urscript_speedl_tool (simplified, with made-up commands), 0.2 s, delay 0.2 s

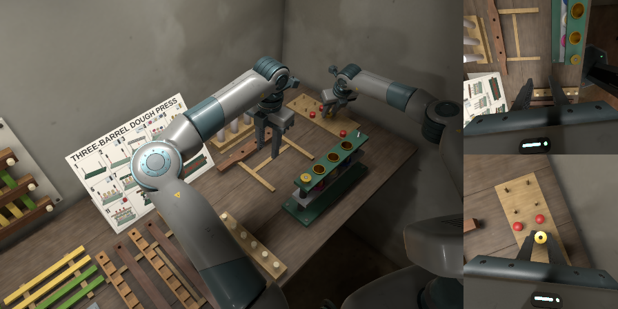R 340 970 1068, -8 94 33, 98 0 21, 31. L 59 741 674, -1 100 0, 74 0 -67, 42. Base. Camera 997, -5 75 66, 100 6 0

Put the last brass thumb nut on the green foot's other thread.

right: speedl(in_tool([0.048, -0.004, -0.200, 0.02, -0.01, -0.04]), a=5)
right: rq_move(214)
left: speedl(in_tool([0.032, 0.168, 0.069, -0.02, -0.01, -0.20]), a=5)
left: rq_move(172)
set_base([0.000, 0.000, 0.00])
